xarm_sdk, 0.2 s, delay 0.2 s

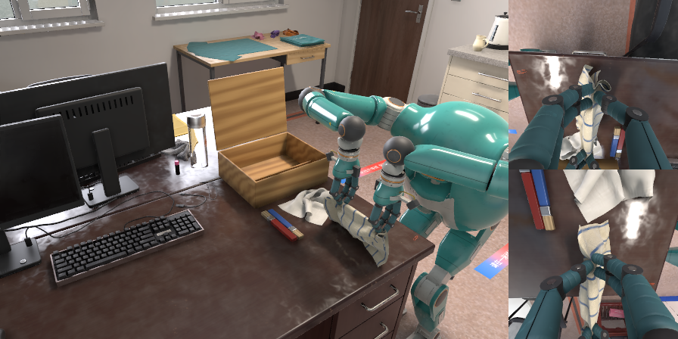R 496 -57 137, 0 0 -100, -100 -2 0, 0, tips 0 -8 146, 12 5 147, -12 7 147. L 504 100 141, 1 -1 -100, 100 0 1, 0, tips 0 9 146, 12 -6 147, -12 -8 146. Base. Camera 1256 599 810, -48 -72 -51, -83 55 1
right.set_servo_cartesian([496.4, -57.3, 137.1, 179.9, 0.0, -88.8])
right.set_gripper_position(0)
right.move_thumb(0.0, -7.9, 146.4)
right.move_index(11.5, 5.1, 147.2)
right.move_middle(-11.5, 7.2, 146.9)
left.set_servo_cartesian([503.5, 99.8, 140.5, 179.6, 0.3, 90.2])
left.set_gripper_position(0)
left.move_thumb(0.0, 9.1, 145.7)
left.move_index(11.5, -6.2, 146.9)
left.move_middle(-11.5, -7.7, 146.4)
base.move(0.0, 0.0, 0.0)

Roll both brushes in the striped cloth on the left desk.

right.set_servo_cartesian([467.2, -56.6, 180.4, 179.8, -0.1, -88.8])
right.move_thumb(0.0, 23.9, 126.1)
right.move_index(11.5, -19.0, 133.9)
right.move_middle(-11.5, -17.3, 134.0)
left.set_servo_cartesian([470.4, 99.1, 184.0, 179.7, 0.3, 90.2])
left.move_thumb(0.0, -20.0, 127.1)
left.move_index(11.5, 17.3, 134.1)
left.move_middle(-11.5, 14.9, 133.9)
